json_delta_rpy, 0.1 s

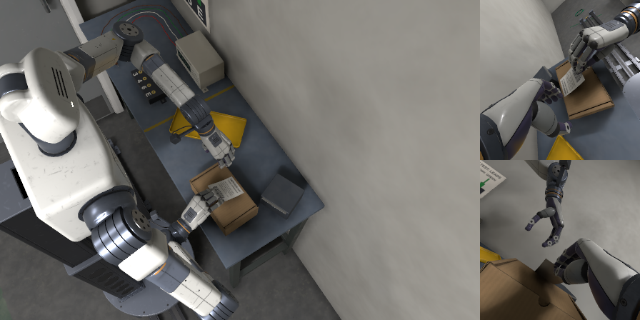R 349 -94 938, 86 18 -48, 46 14 88, 0, tips 15 43 124, 20 54 125, 4 52 126, -11 57 120, -28 61 110. L 413 5 982, 2 15 -99, -23 96 14, 56, tips 15 -12 124, 21 -82 126, 4 -82 125, -13 -83 122, -27 -85 109. Base. Camera 149 -541 2230, 24 36 -90, 85 -53 2

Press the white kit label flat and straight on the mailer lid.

{"right": {"position": {"x": -1.5, "y": -0.2, "z": -3.4}}, "left": {"position": {"x": 2.4, "y": -13.7, "z": -9.3}}}
